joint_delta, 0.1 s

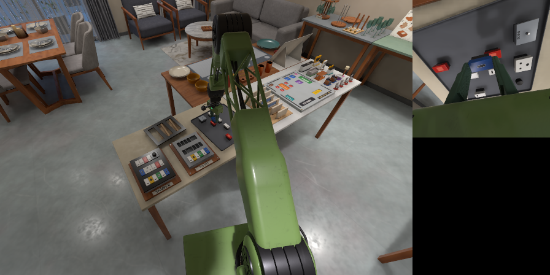R joints 3 62 92 -1 26 61, 934 -47 93, 0 -1 -100, 89 45 0, 44. Torso joints 868. Head -11 49. Camera 16 180 987, 65 -12 -75, -18 -98 0

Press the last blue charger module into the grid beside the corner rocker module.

R469484561499460541493 E500500
